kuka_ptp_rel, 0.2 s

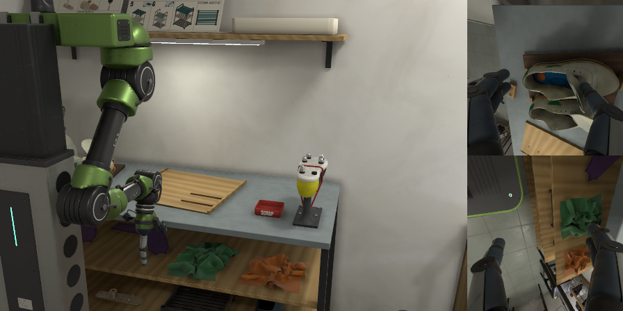R joints 0 -49 136 0 -105 0, 181 -220 769, 37 0 -93, 93 0 37, 126, tips 0 -75 146, 12 74 147, -12 74 147. L joints 25 38 86 9 -104 159, 590 463 988, -32 0 -95, 95 1 -32, 110, tips 0 65 145, 12 -63 146, -12 -63 146. Torso joints 593. Base. Camera -1053 -858 1498, 92 27 -29, 28 -96 1

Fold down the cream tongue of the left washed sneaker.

L: PTP_REL {A1 -0.34, A2 -5.95, A3 7.93, A4 1.07, A5 0.45, A6 0.99}
L: GRIP(110.3)
